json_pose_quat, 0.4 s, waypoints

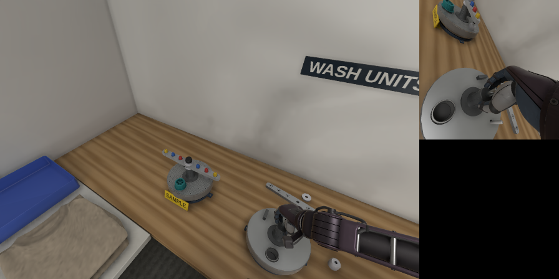R 477 -2 124, 0 0 -100, 76 65 0, 29, tips 13 17 105, 20 59 105, 6 58 106, -8 34 55, -18 33 50. Base. Camera 125 43 694, 66 40 -63, 52 -85 0
{"arm": {"position": [0.477, -0.002, 0.124], "rotation": [0.001, -0.420, -0.908, 0.000], "gripper": 0.029, "thumb": [0.013, 0.017, 0.105], "index": [0.020, 0.059, 0.105], "middle": [0.006, 0.058, 0.106], "ring": [-0.008, 0.034, 0.055], "little": [-0.018, 0.033, 0.050]}, "base": [0.000, 0.000, 0.000]}

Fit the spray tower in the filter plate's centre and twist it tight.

{"arm": {"position": [0.476, -0.001, 0.124], "rotation": [0.001, -0.422, -0.907, 0.000], "gripper": 0.010, "thumb": [0.014, 0.036, 0.100], "index": [0.019, 0.050, 0.104], "middle": [0.005, 0.047, 0.103], "ring": [-0.008, 0.034, 0.053], "little": [-0.017, 0.033, 0.049]}}
